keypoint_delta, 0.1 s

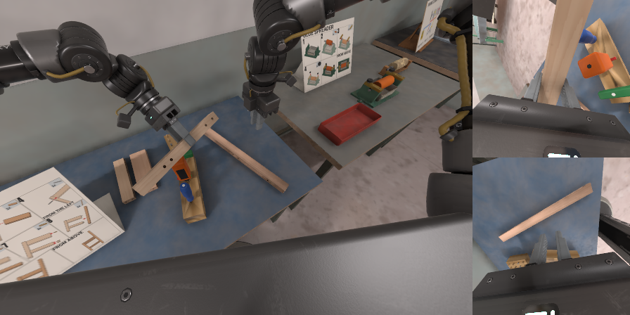R 66 389 397, 0 100 0, 53 0 -85, 18. L -139 370 301, 60 71 -37, -60 71 37, 35. Base. Camera 658, 0 83 56, 100 0 0

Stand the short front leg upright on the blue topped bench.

R500499499499501500500501500 L500499499521475487478525514 B555502539
